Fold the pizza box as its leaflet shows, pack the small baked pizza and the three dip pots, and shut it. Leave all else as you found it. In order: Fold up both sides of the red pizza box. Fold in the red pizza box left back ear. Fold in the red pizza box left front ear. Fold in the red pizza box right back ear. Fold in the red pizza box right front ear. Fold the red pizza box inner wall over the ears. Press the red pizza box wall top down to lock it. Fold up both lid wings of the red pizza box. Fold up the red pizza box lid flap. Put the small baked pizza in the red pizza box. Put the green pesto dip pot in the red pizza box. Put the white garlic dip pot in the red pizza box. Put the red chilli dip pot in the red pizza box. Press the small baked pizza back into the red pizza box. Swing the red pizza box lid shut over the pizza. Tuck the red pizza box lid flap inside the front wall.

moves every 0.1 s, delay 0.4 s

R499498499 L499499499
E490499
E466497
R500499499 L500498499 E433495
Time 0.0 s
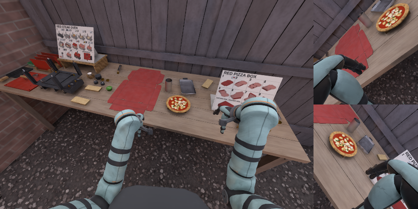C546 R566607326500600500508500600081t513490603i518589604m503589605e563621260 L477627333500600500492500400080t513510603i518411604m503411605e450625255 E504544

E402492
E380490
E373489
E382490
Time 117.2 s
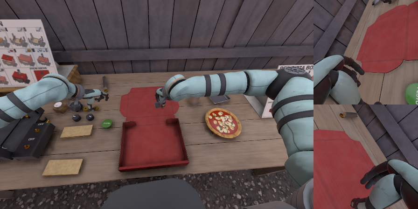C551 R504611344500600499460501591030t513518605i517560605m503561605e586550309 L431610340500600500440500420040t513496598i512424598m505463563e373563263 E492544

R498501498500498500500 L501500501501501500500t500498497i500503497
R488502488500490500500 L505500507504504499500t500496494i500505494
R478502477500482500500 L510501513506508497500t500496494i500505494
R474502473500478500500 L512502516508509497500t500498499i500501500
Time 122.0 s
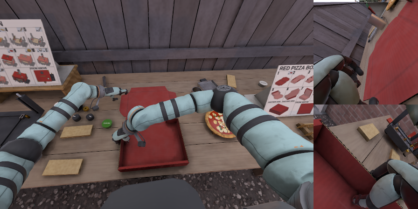C551 R460634303500600500400500491010t513524605i518547606m503547606e553570313 L449625368527589536413539469031t513491591i513430591m505463563e399590277 E492544

Rt500508499
Rt500508499m501500500
R501495499t501509498i500496499m501499500 L500500500
R502483499t502519492i499489496m501495498 L500503501
R503473499t504526486i499482492m500491496 L500505501
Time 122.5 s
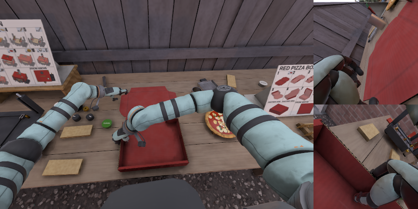C551 R460633303500600500400500491007t512528605i518548605m503548605e553570313 L449625368527589536413539469031t513491591i513430591m505463563e399590277 E492544

R504470499t504526485i499481490m500490495 L501506500
R503476499i499481491m500491496 L505504500
R502488499t504525486 L510500500
Ri499482491 L513498500
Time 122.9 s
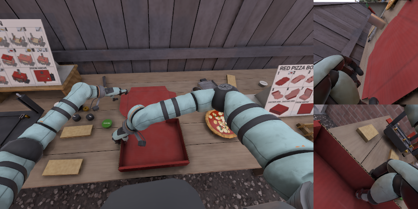C551 R460630303500600500400500491000t513535604i518547605m504548605e554568313 L449626368527589536413539469031t513491591i513430591m505463563e400590277 E492544

Rt503526486i498483491 L514498501
R501503499 L511497500
R500511499 L506495498
R499517499 L502494497
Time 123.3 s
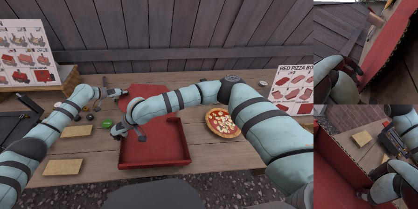C551 R461622303500600500400500492000t513535604i518545605m503546604e555562315 L451629369527589536413539469031t513491591i513430591m505463563e402591277 E492544

R498518498 L501493497
R498518498 L501493498
R499519499 L501493498
R500515499 L501485494500503502500
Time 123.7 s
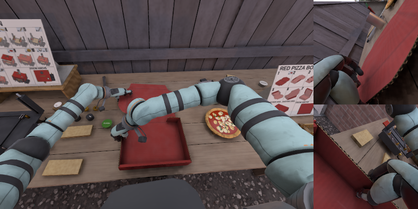C551 R461624303500600500400500492000t513535604i519545605m503545604e555564314 L455628369527589536413539469031t513491591i513430591m505463563e403591278 E492544

L502473486499507504500
L503466480501510505500e481481501
L503466476503511506500e480482498
L503469473506510506500
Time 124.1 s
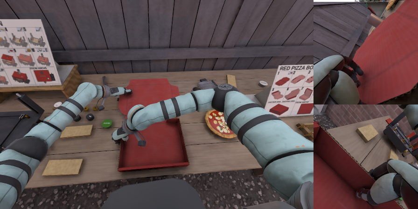C551 R460633303500600500400500491000t513535604i519545605m503545604e553570313 L455626368527589536413539469031t513491591i513430591m505463563e402590278 E492544

L504474473511509507500t499500499
L504480473514508507500
L503483474516507506500
L503485474518506506500
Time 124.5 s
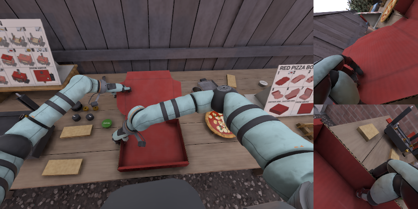C551 R460633303500600500400500492000t513535604i519544604m503545604e553570313 L456613361525590535407533481031t513491591i513430591m505463563e394583277 E492544

L504486473519504506500t501500500i499500501
L504488472519502505500
L503490471519501504500
L504492471519500504500
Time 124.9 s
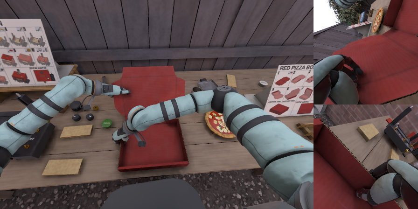C551 R460633303500600500400500492000t513535604i519544604m503545604e553570313 L457604350521584551403525498031t512491591i513430591m505463563e385582270 E492544

L504494471519499504500t502499499
L504496470520499503500
L505499470520498502500
L503500483i500501499
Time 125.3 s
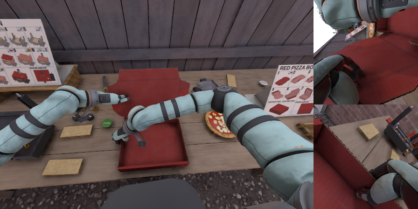C551 R460633303500600500400500492000t513535604i519544604m503545604e553570313 L458599338518566573402517509032t512491591i513430592m505463563e379585258 E492544

L501500507494500500500
R501504499 L499500525483501498500e498479535
L499500531479501497500e500476539
L499502530478500497500
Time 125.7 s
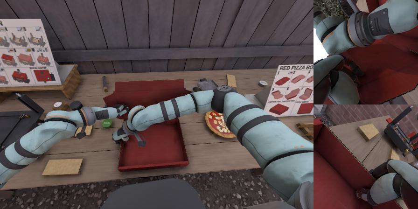C551 R460633303500600500400500492000t513535604i519544604m503545604e553570313 L459596326514542589401510511031t513491591i513430592m505463563e378594243 E492544

L498504528479499496500
L498506528479498495500i500499501
L498508528479497494500
L498510528480496494500i499499501
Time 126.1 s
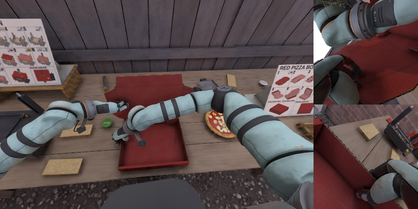C551 R460633303500600500400500492000t513535604i519544604m503545604e553570313 L458597333517557580402514511031t513491591i513431591m505463563e377587253 E492544

L498513528481495494500
L498516529481493494500
L497518529481491493500
L497520526486490494500t501501499
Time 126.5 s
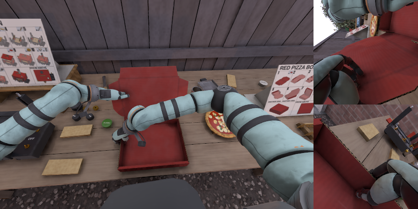C551 R460633303500600501400500492000t513535604i519544604m503545604e553570313 L457601345521578559403523504031t513490591i513431591m505463563e381581266 E492544

L498523522492490495500
L498524519497490496500
L498525517499490496500t501501500
L498519512500492498500
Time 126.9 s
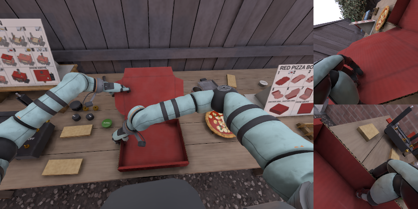C551 R460633303500600500400500492000t513535604i519544604m503545604e553570313 L456609357525590537406531488031t513490591i513430591m505463563e390581276 E492544

L499509505i500501500
hold
hold
hold
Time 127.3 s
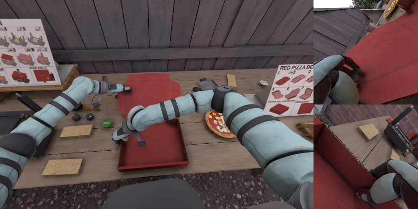C551 R460633303500600501400500492000t513535604i519544604m503545604e553570313 L455620366527590534411537473031t513491591i513430592m505463563e398586279 E492544

R501503499t501514494i498491496m501497498 L497500500t500504503i500497504
R501502499t500501500i500499500m500499500 L493501500500499499500
Rt500499500i500501500m500501500 L491501500t500505504i500497504
R501501499t500498500i501501500m499501500 L491501499t500502502i500499501
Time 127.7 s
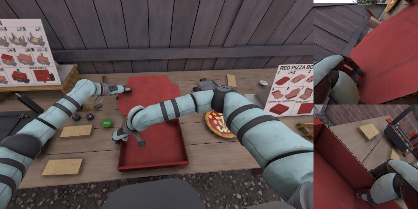C551 R460633303500600500400500492000t513535604i519544604m503545604e553570313 L455622367526590535412537470032t514491591i513430592m505463563e399587279 E492544

R501500499t500498500i500502500m500502500 L491501499t499499500i500500499
R501496499t500497500i500503500m500503500 L492498499
R501480499t500489500i500510500m500509500 L497485499
R501463498t500484500i500515500m500513501 L501471499
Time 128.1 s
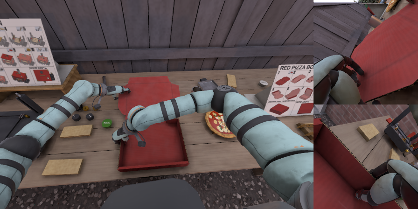C551 R460633303500600500400500491000t513533604i519546605m503546604e553570313 L452623367527590535413538469038t514496594i512427596m505463563e398587278 E492544

R501455498t500483500i500516500m500514501 L503464498
R504456500500501500500i499511500m500511501 L503466498501499500500
R520466509499505500500m500507500 L504478496504498502500
R536477517499509500500 L505490493507497504500
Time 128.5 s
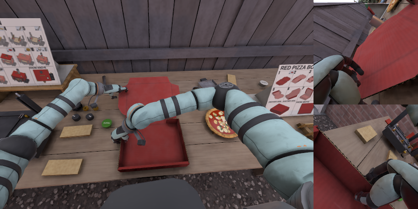C551 R460628302500600500400500492012t513528604i519552605m503552604e554568313 L450620367526590535413538469036t513494594i513427595m505463563e397586277 E492544

R544482521500510500500 L506496491509497504500
R546482522500511500500 L506497491509497505500e491499491
R546483522500511500500 L505497491509496505500
R546483521500511499500 L504497491509496504500
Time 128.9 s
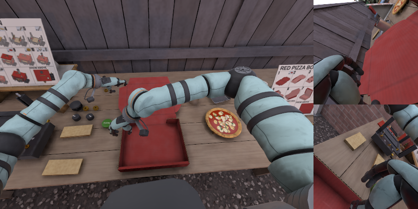C551 R466611305500600500400500497039t513514604i518565605m503565605e559555316 L451608366524589539412537469036t513494594i513427595m505463563e393581277 E492544

R545483521499511499500 L504498491509497504500
R543484522499513500500 L504497491508497505500
R532491520499517501500 L504497494505498503500
R520499517499522502500
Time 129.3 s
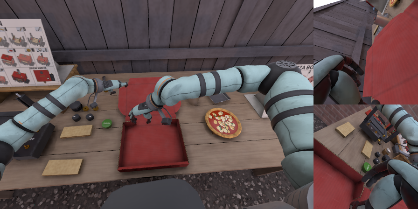C551 R485604315499600501401499513040t513513604i518565605m503566605e578548312 L452607363515584553412535469036t513494594i513427595m505463563e387581273 E492544

R513503517499525503500 L500499499
R511504517498525503500
R511503515498525503500
R512503515499525503500
